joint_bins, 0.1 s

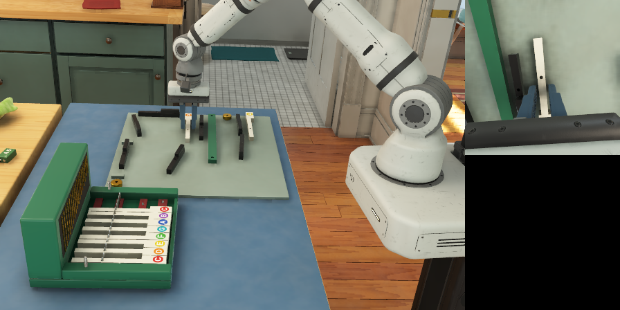R joints 38 47 87 1 46 -124, 541 -375 909, 0 1 -100, 100 -9 0, 19. Torso joints 551. Camera 647 1046 1571, -15 -87 -47, -99 14 5

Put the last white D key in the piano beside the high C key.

128 128 128 128 128 128 0 128
